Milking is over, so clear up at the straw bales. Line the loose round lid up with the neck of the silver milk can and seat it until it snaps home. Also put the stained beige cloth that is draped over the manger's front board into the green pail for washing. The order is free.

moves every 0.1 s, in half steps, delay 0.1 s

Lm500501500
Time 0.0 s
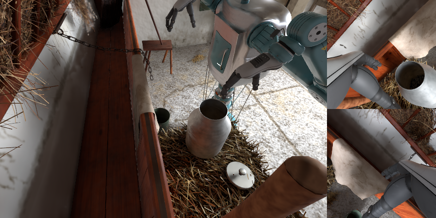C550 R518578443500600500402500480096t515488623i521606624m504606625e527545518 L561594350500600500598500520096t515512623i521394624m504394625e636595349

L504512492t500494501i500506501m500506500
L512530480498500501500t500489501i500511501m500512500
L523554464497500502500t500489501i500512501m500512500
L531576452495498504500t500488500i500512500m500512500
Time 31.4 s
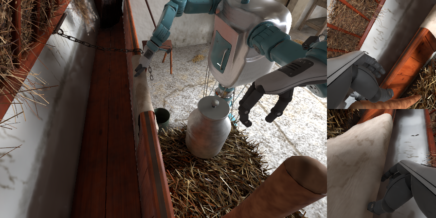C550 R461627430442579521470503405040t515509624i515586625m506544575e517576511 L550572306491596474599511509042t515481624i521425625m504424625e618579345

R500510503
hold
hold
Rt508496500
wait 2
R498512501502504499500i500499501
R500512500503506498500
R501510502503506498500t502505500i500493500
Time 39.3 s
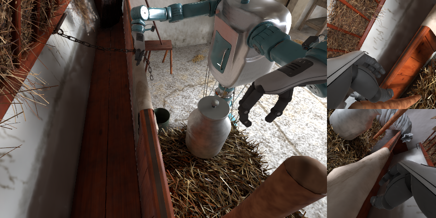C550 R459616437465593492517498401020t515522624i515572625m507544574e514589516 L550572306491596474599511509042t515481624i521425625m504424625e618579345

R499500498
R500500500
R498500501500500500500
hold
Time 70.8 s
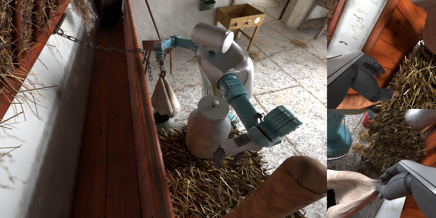C550 R486703515479597511530517406000t519554619i521567624m505537620e519670592 L549638305492596474599510509042t515481624i521425625m504424625e601655340

R500534500e494536505 L500536500e488540497
R500534500e494536505 L501536502e490540497
R502534499e494536505 L501534502e493538498
R503532500e494536505 L503534500e497536500
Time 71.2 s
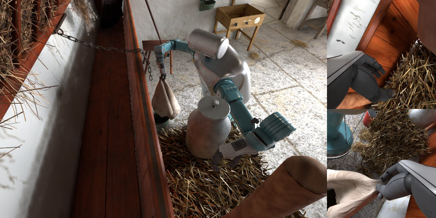C550 R486711515479597511530517406000t519554619i521567624m505537620e517678592 L549646306492596474599510509042t515481624i521425625m504424625e598663340

R501530502498500501500e494536505 L503532500e500534500
R500524500e490538503 L503526500501500502500e494530499
R502518499e490530500 L501518502e493522498
Re494518499 L503510500
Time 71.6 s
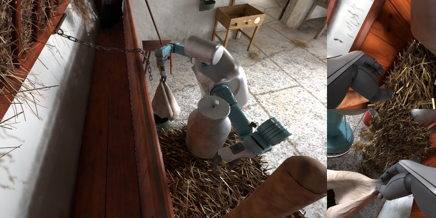C550 R486717515478597510529517406000t519554619i521567624m505537620e516685593 L550652306492596475599511509042t515481624i521425625m504424625e597670340

hold
R500500500500500500500 L502500499
R500502500
hold
hold
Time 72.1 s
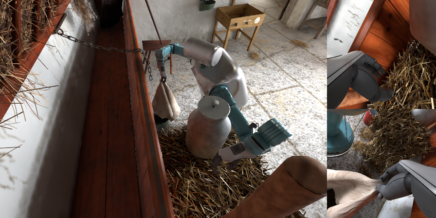C550 R486717515478597510529517406000t519554619i521567624m505537620e515688593 L550652306492596475599511509042t515481624i521425625m504424625e597672340

hold
L500502500498500501500
hold
L500500500
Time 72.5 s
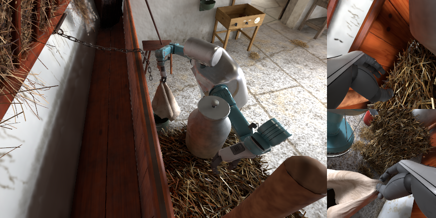C550 R487717515478597510529517406000t519554619i521567624m505537620e515688593 L550652306491596474599512509042t515481624i521425625m504424625e597672340

hold
R484500502
R462502507498500501500
R441504509498500504500
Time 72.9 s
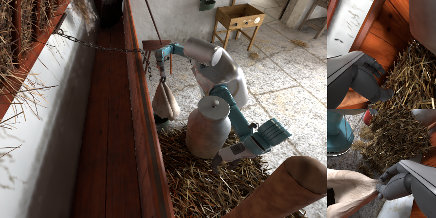C550 R484717516478597510529517406000t519554619i521567624m505537620e515688593 L550652306491596474599512509042t515481624i521425625m504424625e597672340

R429506513498500504500
R422508514498502504500
R422510514497502505500
R426518516495500507500
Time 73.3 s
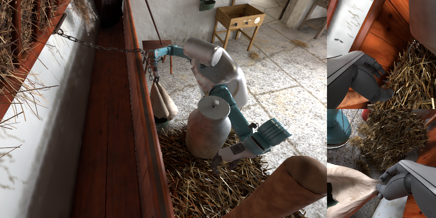C550 R469719519475597509528516405000t519554619i521567624m505537620e512690590 L550652306491596474599512509042t515481624i521425625m504424625e597672340

R431530516495500507500
R447548511497502505500
R466564509497502505500
R479574506497502505500
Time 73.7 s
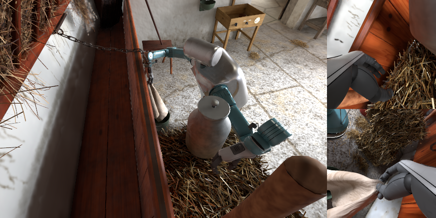C550 R456727521472596506527514405000t519554619i521567624m505537620e510694587 L550652306491596474599512509042t515481624i521425625m504424625e597672340

R482578504
R482578499498500504500
R482576499
R491576505500500500500
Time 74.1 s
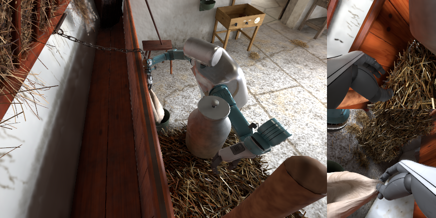C550 R452743522469595504527513404000t519554619i521567624m505537620e512699586 L550652306491596474599512509042t515481624i521425625m504424625e597672340

R503576510503500498500
R515572522502500496500
R524568530502498496500
R529566530505498496500
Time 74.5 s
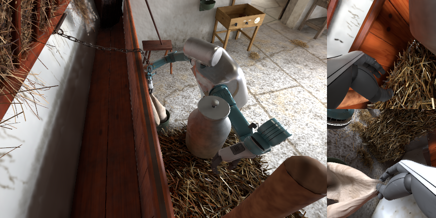C550 R453759525472596505527513405000t519554618i521567624m505537620e514704585 L550652306491596474599512509042t515481624i521425625m504424625e597672340

R533568522505500496500
R534568511503500498500
R537570501503500498500
R536572494
